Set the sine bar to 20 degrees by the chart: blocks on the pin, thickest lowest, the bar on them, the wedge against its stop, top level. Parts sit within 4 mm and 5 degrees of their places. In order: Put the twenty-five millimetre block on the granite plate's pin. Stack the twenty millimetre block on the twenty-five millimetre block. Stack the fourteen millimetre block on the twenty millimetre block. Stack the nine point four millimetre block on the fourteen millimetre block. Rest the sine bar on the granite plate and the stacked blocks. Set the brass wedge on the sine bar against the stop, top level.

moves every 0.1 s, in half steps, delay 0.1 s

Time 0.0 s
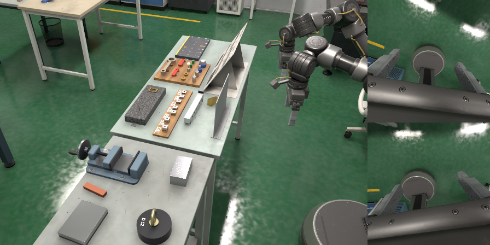C539 R618715607500600501512499599110e680644622 L600697504500600500512500599110e659643481

hold
R500498500 L500498500
R500492500e500492500 L500492500e500492500
R500482500e500482500 L500482500e499482499
R500472500e500472500 L501472499e499472499
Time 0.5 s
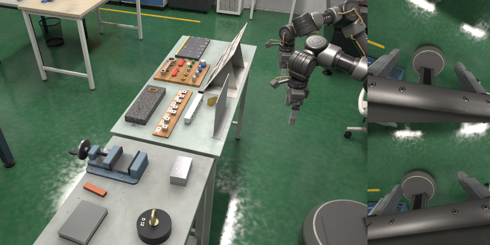C539 R618713607500600501512499599110e680642622 L600696504500600500512500599110e659641481

R501466499e500466500 L501466499e499466499
R501458499e500460500 L500458500e501460501
R500450500e500454497 L500450500e505456507
R500444500e501450493 L500442500e509450508
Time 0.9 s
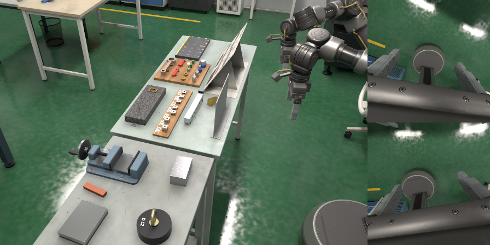C539 R618704607500600501512499599110e680634622 L600687504500600500512500599110e660633482

R500446500e501450496 L500446500e506450505
R501450499e501452499 L500450500e503452500
R500454500e500454500 L500454500e499454499
R500456500e500456503 L500456500e499456501
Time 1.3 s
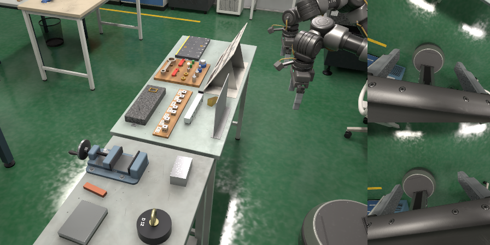C539 R618694607500600501512499599110e680624621 L600676504500600500512500599110e661623482

R500456500e500456500 L500456500e500456500
R500454500e500454500 L500454500e501454499
R500452500e501452499 L500452500e501452499
R501450499e500452500 L501450499e501452499
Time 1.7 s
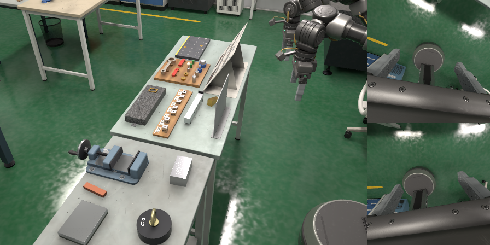C539 R618684607500600501512499599110e680615621 L600667504500600500512500599110e661614482

R501450499e500452500 L500450500e501452499
R500454500e500454503 L500454500e499456501
R501456501e500454500 L500454500e500456500
R500458500e500456500 L500456500e499458501
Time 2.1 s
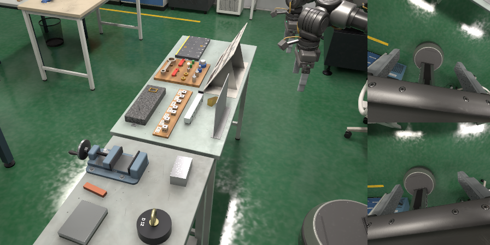C539 R618675607500600501512499599110e680605621 L600658504500600500512500599110e660604482

R500454500e500456500 L500454500e500454500
R501452499e500454500 L500454500e500454500
R500452500e500454500 L501452499e500454500
R500452500e500454500 L501452499e500454500
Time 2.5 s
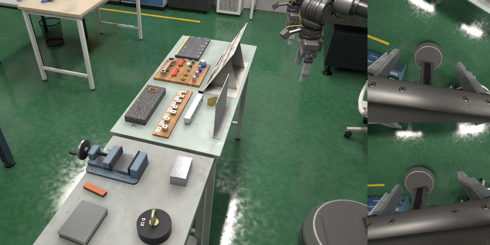C539 R618665607500600501512499599110e680596621 L600648504500600500512500599110e660595482

R500456500e500454500 L500456500e500456500
R500454500e501454499 L500454500e501452499
R500454500e500454500 L500454500e500454500
R501452499e500454500 L500452500e501452499
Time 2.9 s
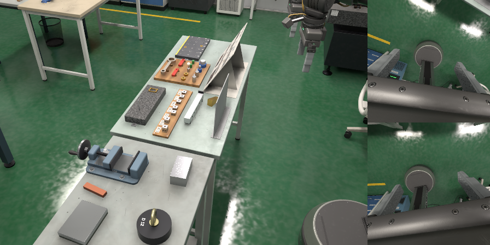C539 R618656607500600501512499599110e680586621 L600639504500600500512500599110e661585482

R501454499e500456500 L500456500e499456501
R500456500e500456500 L500456500e499456501
R500454500e500454500 L500454500e500456500
R500456500e501454501 L500454500e499456501
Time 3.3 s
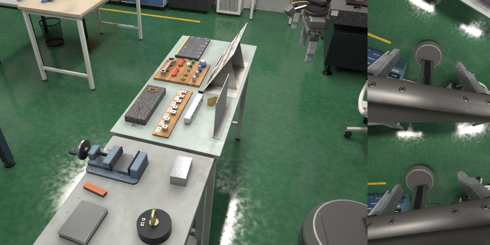C539 R618647607500600501512499599110e680577621 L600629504500600500512500599110e660576482

R500460500e499458504 L501460499e494456495
R500470500e499464507 L501470499e492462488
R500478500e499474504 L500480500e495472490
R500488500e500486503 L500488500e499486499
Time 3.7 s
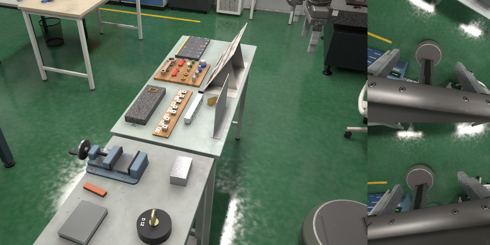C539 R618640607500600501512499599110e680570622 L600623504500600500512500599110e659568481

hold
hold
hold
hold
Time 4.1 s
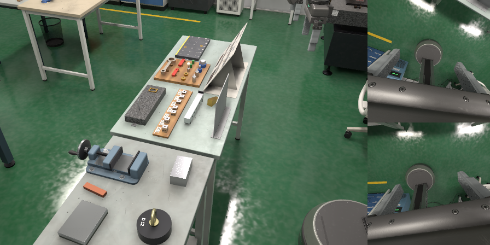C539 R618640607500600501512499599110e680569622 L600622504500600500512500599110e659568481

R501498499
hold
B503500502
B510500506
B518500510
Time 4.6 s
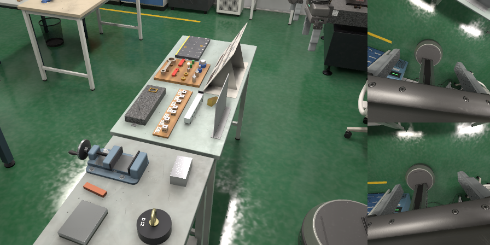C539 R617639606500600501511499599110e678569622 L599622504500600500511500599110e658568481

B526500514
B533501519
B540501523
R493502496 L494502495 B545501525
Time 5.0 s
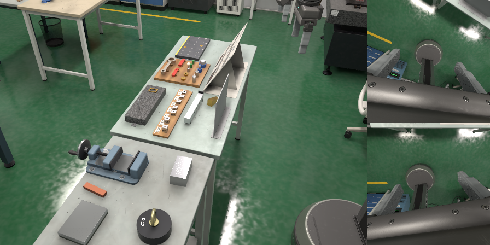C539 R598640601500600500506500600110e658569620 L586622497500600500506500600110e646568477

B550501527
B555502531
B560502533
B562502533
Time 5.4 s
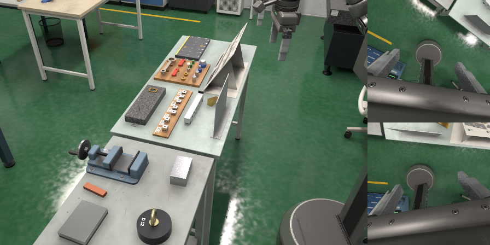C539 R567639588500600500497500600110e625569613 L565622484500600500497500600110e627568470

R497500497 B565502535
B566502537
B567502537
R503498497 B566502536
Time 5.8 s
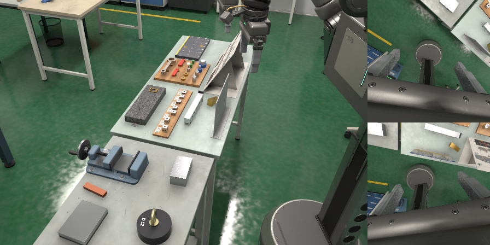C539 R531640570500600501486500599110e587569601 L541622466500600500486500599110e604568459

B564502536
B561502534
B558502532
B554502530
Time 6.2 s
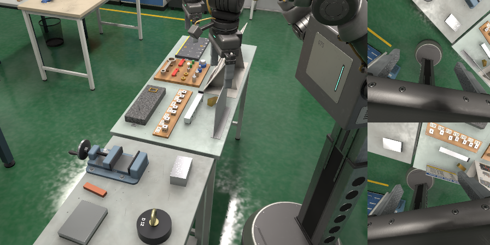C539 R499640549500600501475499597110e552569586 L520622447500600500475500597110e584568446

B549502527
B543501523
B537501519
L504498504 B530501516
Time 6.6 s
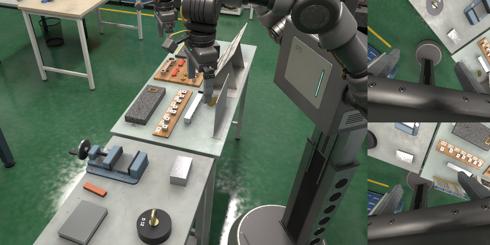C539 R478640532500600501468499595110e528569573 L506623431500600500468500595110e570568436

R506496505 B524501513
B515501507
B508501504
hold
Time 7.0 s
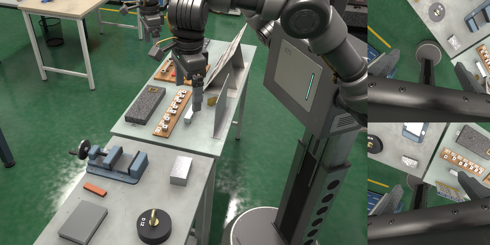C539 R470640525500600501465499594110e519569567 L501623426500600500466500594110e565568432

hold
R506498503
hold
hold
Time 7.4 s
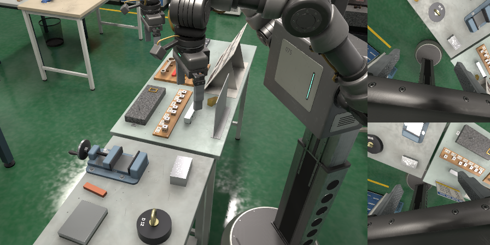C539 R472639526500600500465499594110e519569568 L502622426500600500466500594110e565568432

hold
hold
hold
R503502503500498500460
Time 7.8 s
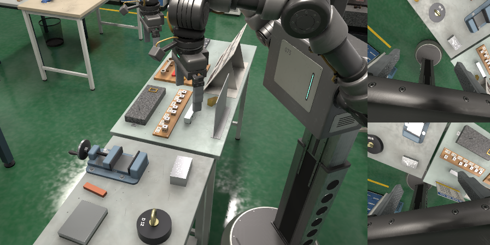C539 R471640525500600501465499594110e519569567 L502622426500600500465500594110e565568432

R503514508500484500460
R502530513500468500460
R503544521500452500460
R503554527500442500460
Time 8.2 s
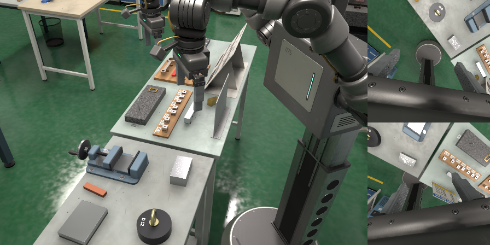C539 R472645528500600501447499585073e518571571 L502622426500600500465500594110e565568432

R506558529500438500468
R507558528500438500500
R507558528500436500500e484530539
R506558527500436500500e482534538
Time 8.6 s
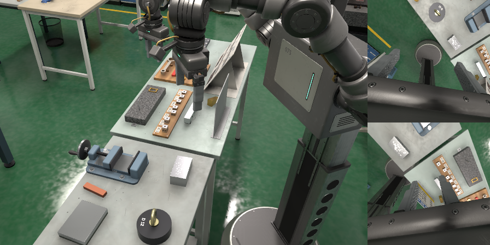C539 R473657534500600501416499554041e515576579 L502622426500600500465500594110e565568432

R506558527500438500500e478540539
R504558528500438500500e481538536
R504558528500438500500e482542535
R506560529500436500500e483544533
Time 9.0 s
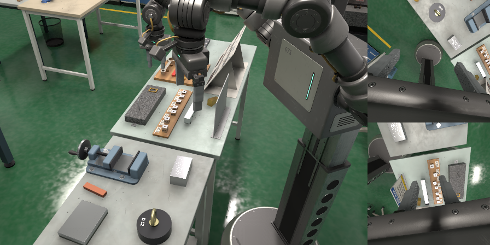C539 R474669539500600501401500512041e511584587 L502622426500600500465500594110e565568432

R507558528500436500500e485542532
R506558527500436500500e483546533
R506558527500436500500
R504558528500438500500
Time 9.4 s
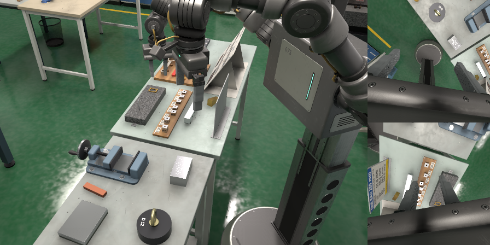C539 R475681545500600500405500467041e508593594 L502622426500600500465500594110e565568432

R504558528500438500500e490546529
R506558527500436500500e490548529
R506558527500436500500e493542526
R506558527500436500500e493544526
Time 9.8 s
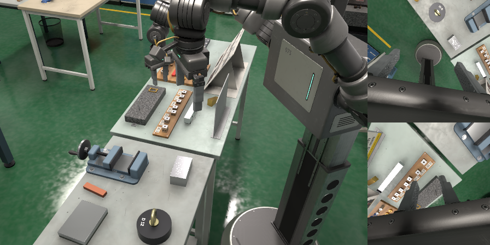C539 R475693551500600501429500429041e506602599 L502622426500600500465500594110e565568432

R506558527500438500500e494546527
R506558527500436500500e496550529
R504558528500436500500e499550528
R506558529500436500500e500548527
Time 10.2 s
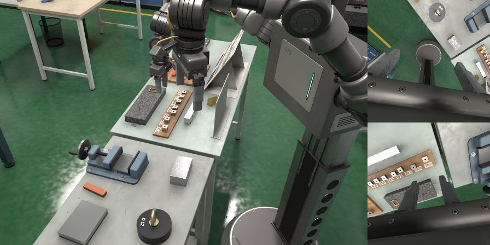C539 R477705556500600501466501406041e505612604 L502622426500600500465500594110e565568432

R504558528499436501500e501550525
R504558528499436501500e503546524
R506558527500438500500e503546521
R506558527500438500500e504544520
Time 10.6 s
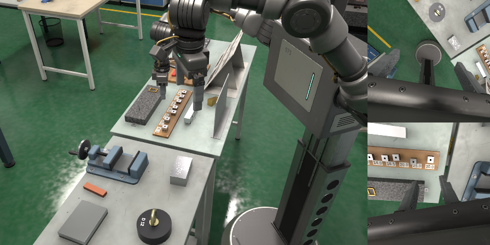C539 R477717562500600500511500401041e506621609 L502622426500600500465500594110e565568432

R506558527500436500500e505544521
R506558529499436501500e508548521
R504558528499436501500e508544518
R506560529500436500500e508544518
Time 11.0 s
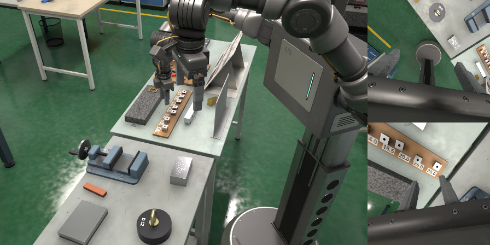C539 R479729568500600500553500415041e507630613 L502622426500600500465500594110e565568432

R506558527500436500500e506540514
R506558527500436500500e505534512
R506556527499438501500
R506556527499440501500
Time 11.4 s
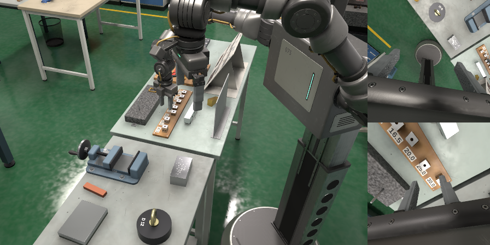C539 R480741573500600500584500446041e508638615 L502622426500600500465500594110e565568433

R503554521499452501500e506536505
R504548514500468500500e504534504
R502530507 Le500500500
R501510501501496501500
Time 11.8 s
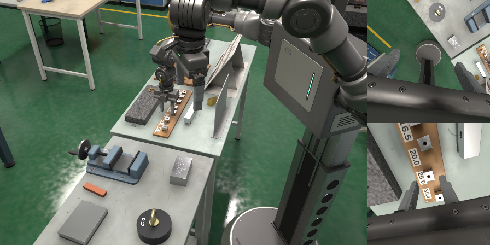C539 R480751577500600500595500469041e509644616 L502622426500600500465500594110e565568433

hold
hold
hold
hold
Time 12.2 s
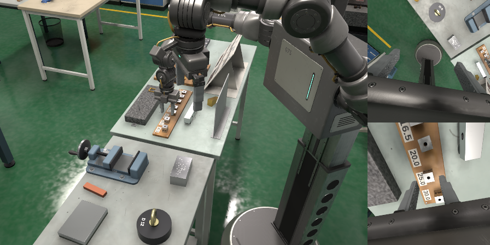C539 R480751576500600500595500469041e509643615 L502622426500600500465500594110e565568432

R497518497500498500500
R494534495
R497544495500498500500
R498546496
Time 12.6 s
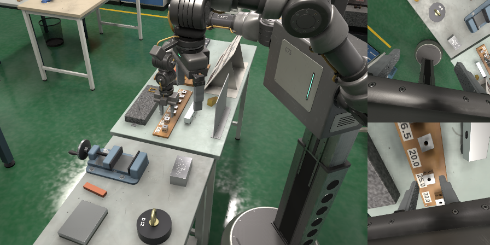C539 R479756576500600500595500470041e507647613 L502622426500600500465500594110e565568432

R501544499
R500536500
R501520501
hold
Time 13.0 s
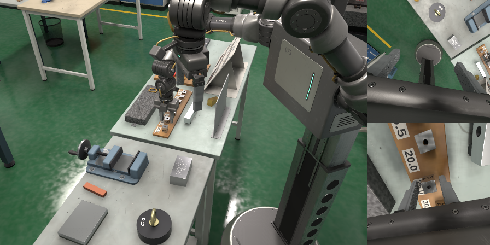C539 R480764576500600500595500470041e506651611 L502622426500600500465500594110e565568432

hold
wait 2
R500500500500500500460
hold
hold
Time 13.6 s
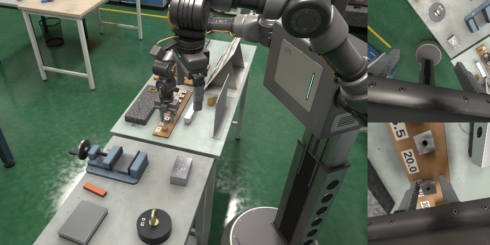C539 R480764576500600500595500470039e506651611 L502622426500600500465500594110e565568432

hold
hold
hold
R500494500
R500474500
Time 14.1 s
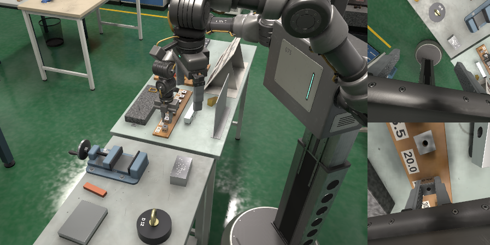C539 R480764576500600500595500470024e506651611 L502622426500600500465500594110e565568432

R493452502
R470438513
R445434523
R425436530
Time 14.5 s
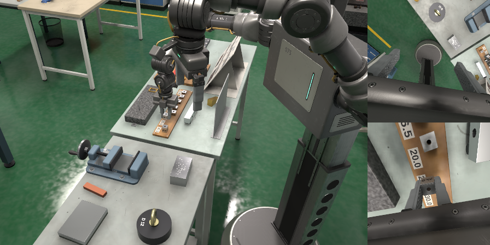C539 R476754578500600500595500470024e507645613 L502622426500600500465500594110e565568432

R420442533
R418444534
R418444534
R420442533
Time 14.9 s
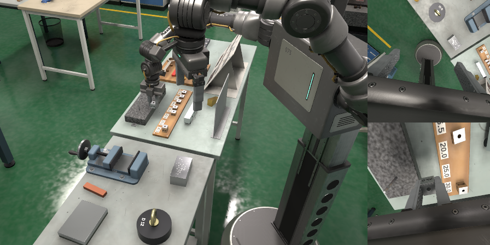C539 R459743584500600500595500470024e504640609 L502622426500600500465500594110e565568432

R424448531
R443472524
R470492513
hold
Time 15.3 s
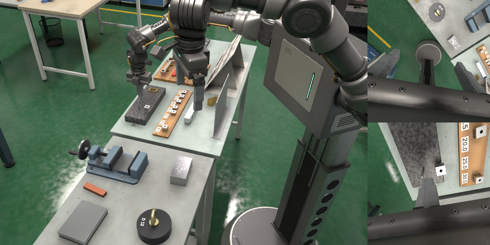C539 R446734590500600500595500470000e500638602 L502622426500600500465500594110e565568432

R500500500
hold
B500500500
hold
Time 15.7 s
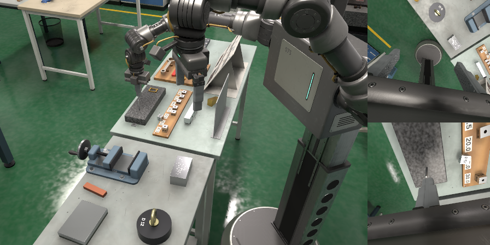C539 R446735590500600500595500470000e500638602 L502622426500600500465500594110e565568432

R503500500499506499540
R510502498497520495540
R518504495495536490540
R525506490494550486540
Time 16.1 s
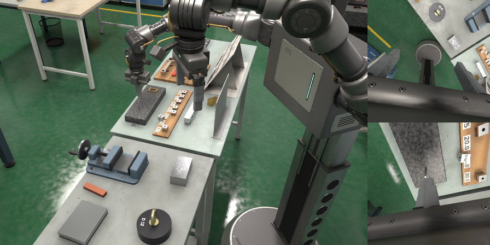C539 R447735590502600499592498462009e500639602 L502622426500600500465500594110e565568432

R529506488493558483500
R531506490496562480500
R532506488497562479500
R530506487499560480500
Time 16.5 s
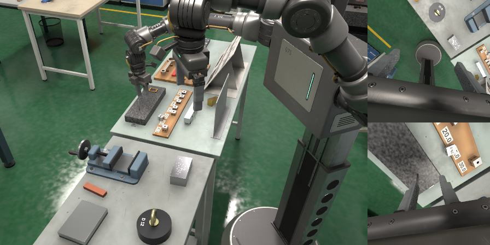C539 R453736588512599492568486428041e500642601 L502622426500600500465500594110e565568432

R530506487500560479500
R531506490502560477500e495508490
R531506490503560476500e497502489
R531506490506558476500e494500489
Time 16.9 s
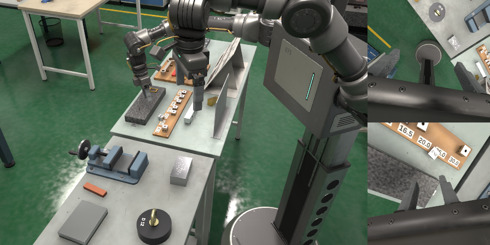C539 R459738585523596485530479407041e499644599 L502622426500600500465500594110e565568432

R529506488507558474500e496504486
R530504487508558473500e494510486
R529504488508556473500e494514486
R531506490510556471500e495510488
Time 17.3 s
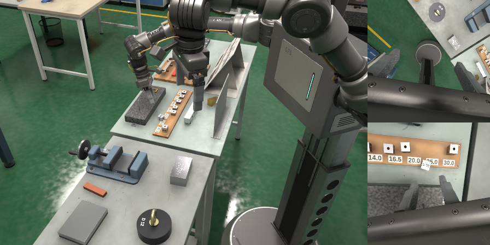C539 R465739583532592479486483403041e498646597 L502622426500600500465500594110e565568432

R529518491513554471500e495520479
R528544490513548474500e491544468
R521564492510536480500e491558459
R511570497505520488500e495560458
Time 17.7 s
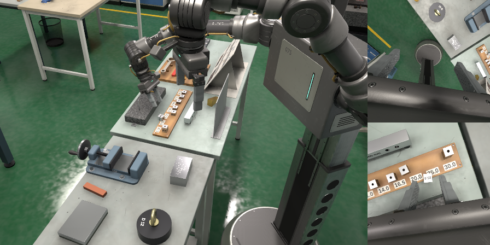C539 R471745581541587473450496413041e497654591 L502622426500600500465500594110e565568432

R503556497e497550465
R500530500e499526483
R501510501500500500500e500508494
Re499498501
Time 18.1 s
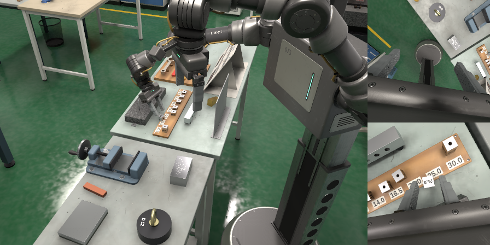C539 R471754581542586472446499416041e497660586 L502622426500600500465500594110e565568432

hold
hold
R503516497500496500500
R507534498501494499500
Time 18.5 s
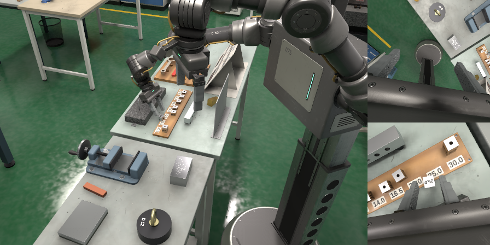C539 R471754581542586472446499416041e497661586 L502622426500600500465500594110e565568432

R507542498
R503538500
R500524500
hold
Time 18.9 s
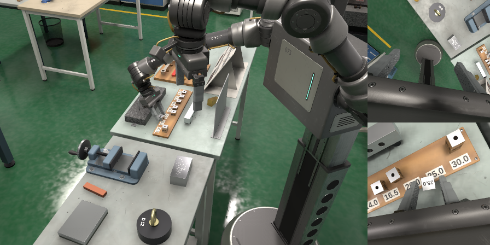C539 R472762580544586473448501415041e498668581 L502622426500600500465500594110e565568432

R500500500
hold
hold
R500500500500500500460
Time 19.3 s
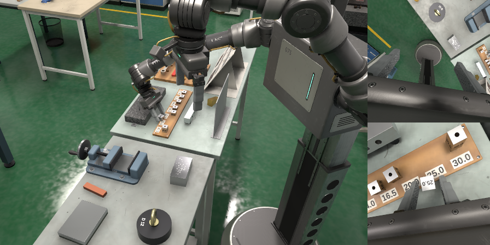C539 R472763580544586473448500415041e498668581 L502622426500600500465500594110e565568432

hold
hold
hold
hold
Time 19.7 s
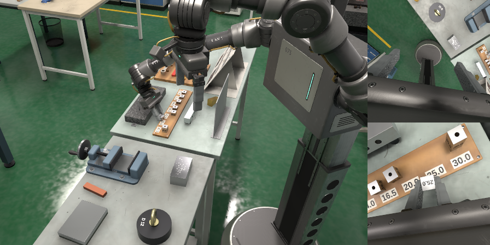C539 R472763580544586473448500415024e498668581 L502622426500600500465500594110e565568432

hold
R500484500
R500458500500500503500
R496450502502500510500
R489460506507498522500
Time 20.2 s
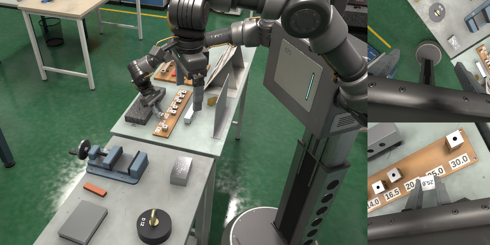C539 R472757581541587474448499415024e498661588 L502622426500600500465500594110e565568432

R481472510512496532500
R472476510513496536500
R471480509515496537500
R472482507515496537500
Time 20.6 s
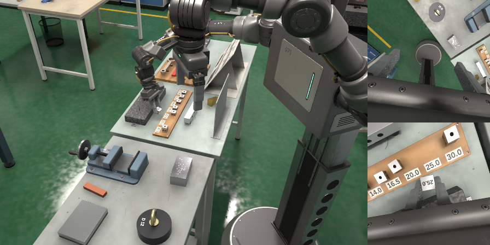C539 R467752583520597483451495413024e504652607 L502622426500600500465500594110e565568432

R472480507513496536500
R474480509513496536500
R477482511515496537500
R476480508515496537500
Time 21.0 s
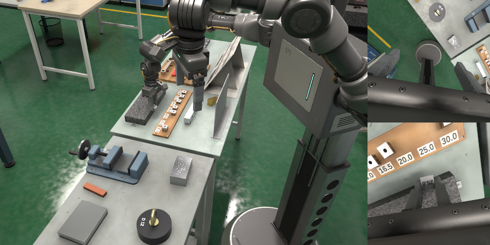C539 R461748584494600494455492411024e510648617 L502622426500600500465500594110e565568432

R476478508516496536500
R474478509516496536500
R474478509516496536500
R476478508517496534500
